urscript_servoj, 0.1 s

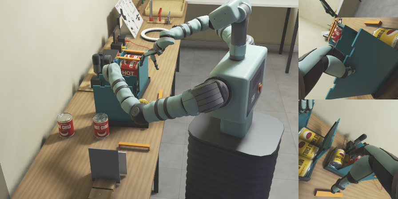R joints 82 67 -78 110 -143 76 -131, 528 -206 272, 0 0 -100, 100 0 0, 81, tips 13 -10 103, 18 89 104, 3 90 105. L joints 59 16 -27 66 80 -81 -22, 606 16 216, 26 -1 -97, -26 96 -8, 0, tips 14 -32 104, 17 -44 105, 3 -43 105. Torso joints 331. Base. Camera -329 1357 1177, 41 -74 -53, -88 -48 -1
servoj([1.4233, 1.1743, -1.3637, 1.9210, -2.4994, 1.3280, -2.2862]) # right
rq_move(0) # right
set_thumb([0.013, -0.010, 0.103]) # right
set_index([0.018, 0.089, 0.104]) # right
set_middle([0.003, 0.090, 0.105]) # right
servoj([1.0286, 0.2840, -0.4655, 1.1575, 1.4029, -1.4061, -0.3817]) # left
rq_move(255) # left
set_thumb([0.014, -0.032, 0.104]) # left
set_index([0.017, -0.044, 0.105]) # left
set_middle([0.003, -0.043, 0.105]) # left
set_torso([0.331])
set_base([0.000, 0.000, 0.0000])

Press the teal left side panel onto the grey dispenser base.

servoj([1.0105, 0.2833, -0.4733, 1.1771, 1.3816, -1.3922, -0.3822]) # left
set_thumb([0.018, -0.071, 0.077]) # left
set_index([0.015, -0.017, 0.087]) # left
set_middle([0.005, -0.028, 0.096]) # left
set_base([0.000, 0.000, 0.0002])
